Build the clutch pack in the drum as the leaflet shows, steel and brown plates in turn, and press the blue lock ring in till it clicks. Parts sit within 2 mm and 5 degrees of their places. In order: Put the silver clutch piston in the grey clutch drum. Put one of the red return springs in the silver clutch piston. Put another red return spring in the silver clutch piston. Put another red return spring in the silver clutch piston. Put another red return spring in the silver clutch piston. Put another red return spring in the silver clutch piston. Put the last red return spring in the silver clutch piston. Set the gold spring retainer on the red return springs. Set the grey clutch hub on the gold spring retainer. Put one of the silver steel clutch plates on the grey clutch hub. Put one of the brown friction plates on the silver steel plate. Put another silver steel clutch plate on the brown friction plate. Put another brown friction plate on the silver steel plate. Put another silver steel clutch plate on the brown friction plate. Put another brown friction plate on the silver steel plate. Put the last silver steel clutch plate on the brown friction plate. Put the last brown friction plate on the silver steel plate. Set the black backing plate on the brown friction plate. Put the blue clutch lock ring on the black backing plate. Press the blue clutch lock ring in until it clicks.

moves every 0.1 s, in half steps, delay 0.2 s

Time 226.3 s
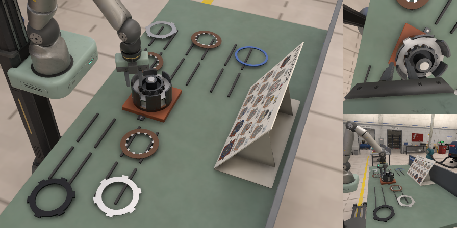C547 R463772538500600500599500512033e406652571

R498470488
R496478473
R492492445
R490502421500500500503
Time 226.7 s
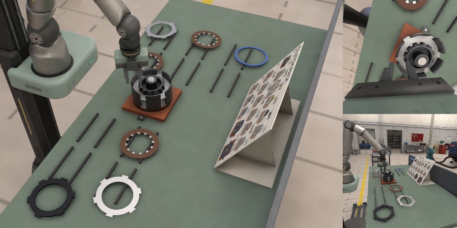C547 R463767536500600500599500512033e403651572

R489516406
R487526400
R487536400
R487542403
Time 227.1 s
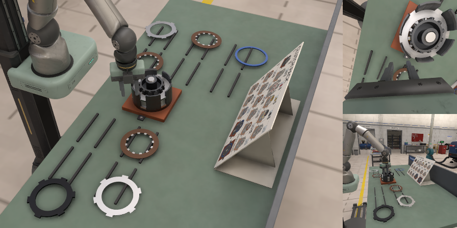C547 R460768521500600501599500512036e406653566

R486544406
R489542409
R490536423
R492528442
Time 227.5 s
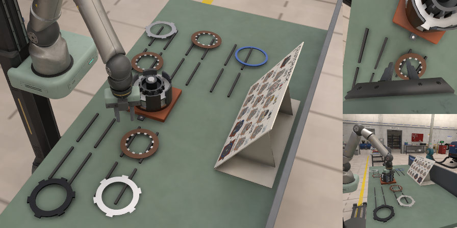C547 R457778497500600501599500512036e416660554

R495516465
R498508481
R499502493
hold
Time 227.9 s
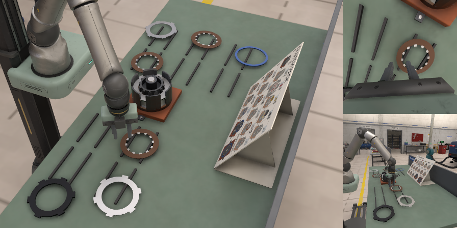C547 R455783485500600501599500512036e420665544

hold
R500500500
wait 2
R500510500
R500520500
R501532502
